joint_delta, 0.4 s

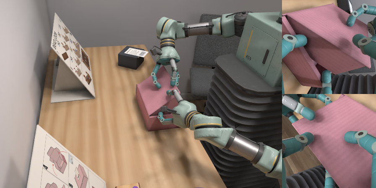R joints 71 31 -59 112 -118 83 -42, 481 18 144, 12 69 -71, 9 -72 -69, 58, tips 0 -36 147, 33 17 146, -31 21 146. L joints 51 51 -52 103 -74 60 -69, 498 105 107, 11 -93 -34, 11 -33 94, 83, tips 0 50 147, 42 -24 147, -41 -29 147. Torso joints 265. Base. Camera 804 797 675, -22 -79 -57, -97 23 4

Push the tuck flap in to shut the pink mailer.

R495503498508487494507485t500500500i496503501m506498499 L615412418256516856193510i505481499m498504500 B500500500
